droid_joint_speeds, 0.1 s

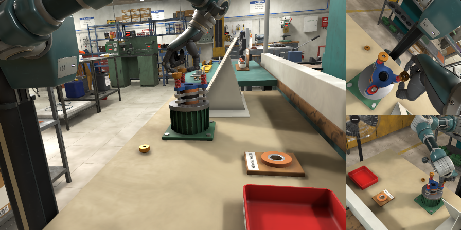R joints 109 16 -110 77 140 -104 -126, 470 -10 169, 0 -1 -100, -100 -6 0, 19, tips 17 23 106, 17 70 108, 7 44 64, -10 42 57, -22 41 52. Torso joints 609. Base. Camera 484 -772 264, -6 96 -28, 100 5 -7

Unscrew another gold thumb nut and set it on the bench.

[-0.05, 0.58, 0.13, 0.41, 0.13, 0.99, 1.64, 0.79, 0.000, 0.000, 0.000, 0.000, 0.000, 0.000, 0.000, 0.000, 0.012, 0.001, 0.002, 0.014, 0.004, -0.013, 0.021, 0.003, 0.000, 0.000, 0.00]
